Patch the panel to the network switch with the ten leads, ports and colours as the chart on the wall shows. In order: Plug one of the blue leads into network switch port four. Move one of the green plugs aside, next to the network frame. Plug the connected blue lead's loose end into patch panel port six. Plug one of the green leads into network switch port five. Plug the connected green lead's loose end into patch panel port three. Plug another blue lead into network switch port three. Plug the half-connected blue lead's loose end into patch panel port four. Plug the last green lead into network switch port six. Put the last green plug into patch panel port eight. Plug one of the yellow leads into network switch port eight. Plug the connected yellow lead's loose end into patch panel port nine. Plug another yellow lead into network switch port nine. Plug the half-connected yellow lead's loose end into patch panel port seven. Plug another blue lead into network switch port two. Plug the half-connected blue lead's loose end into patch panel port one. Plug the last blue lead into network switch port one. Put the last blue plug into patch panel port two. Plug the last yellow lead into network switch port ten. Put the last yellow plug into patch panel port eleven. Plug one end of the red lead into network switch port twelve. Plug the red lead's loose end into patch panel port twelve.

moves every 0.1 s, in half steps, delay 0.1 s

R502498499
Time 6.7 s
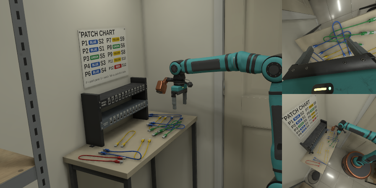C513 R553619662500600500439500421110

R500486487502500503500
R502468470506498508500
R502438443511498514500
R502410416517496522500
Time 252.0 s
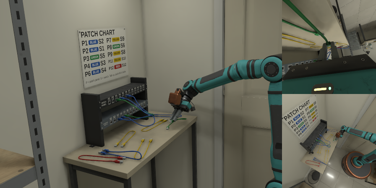C513 R539628646441567454562500421013

R468318518499550502500
R463312521499556504500
R460312525500562504500
R454312529500564504500
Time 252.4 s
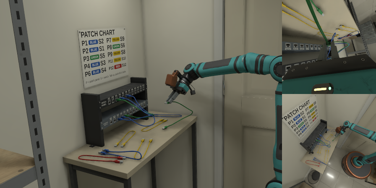C513 R533600650431566472537499407013

R451312532500568504500
R448312534501570504500
R446314536501572506500
R441318540501572506500
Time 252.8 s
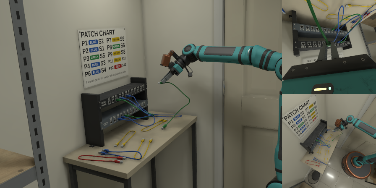C513 R525571655425566498501499400013

R431340555504576506500
R420370569504578506500
R420412572503570506500
R431444562504556505500
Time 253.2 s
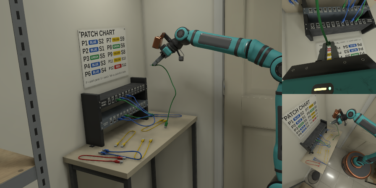C513 R514550665429564529462500407013

R455472542504536505500
R478486522
R493494508
hold
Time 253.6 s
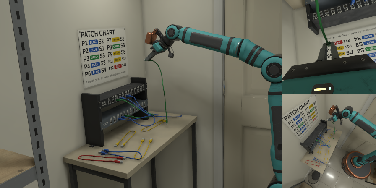C513 R508546670433562540448500414013

hold
hold
hold
hold
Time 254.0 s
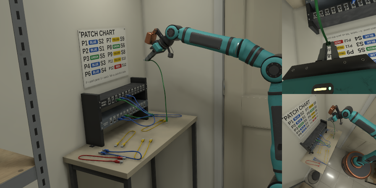C513 R508546670433562541448500415013

R502498499499500498500
R504498500
hold
R504498500
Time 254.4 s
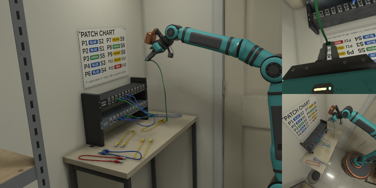C513 R508547670434563540448500415013

hold
hold
hold
hold
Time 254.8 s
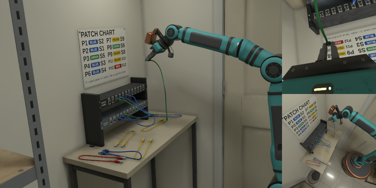C513 R508547670434563540448500415013

hold
hold
hold
hold
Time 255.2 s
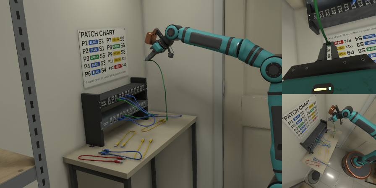C513 R508547670434563540448500415013

hold
hold
hold
hold
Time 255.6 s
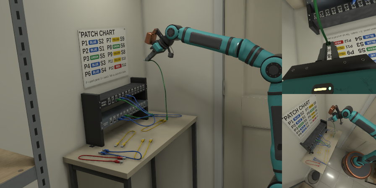C513 R508547670434563540448500415013

hold
hold
hold
E496500
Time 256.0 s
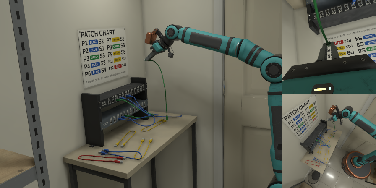C513 R508547670434563540448500415013

E477500
E446500
E413500
E388500
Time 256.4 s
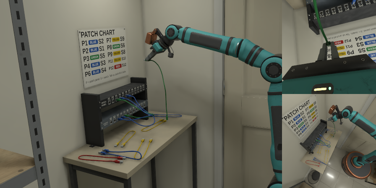C513 R508547670434563540448500415013

E380500
E390500
E417500
hold
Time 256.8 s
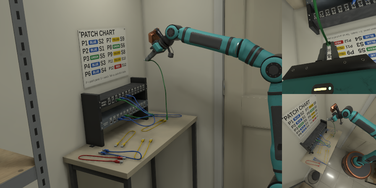C513 R508547670434563540448500415013

hold
hold
hold
hold
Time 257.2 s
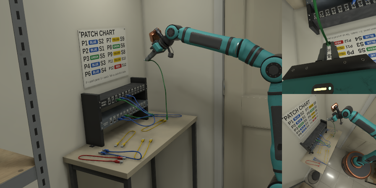C513 R508547670434563540448500415013

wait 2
R501524498
R501552498499500497500
R501586492497502497500
R499608482
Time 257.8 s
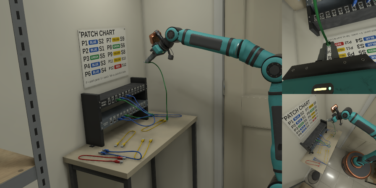C513 R508553670434564540448500415013

R498622464497500497500
R497628448
R494632440499500497500
R491640441
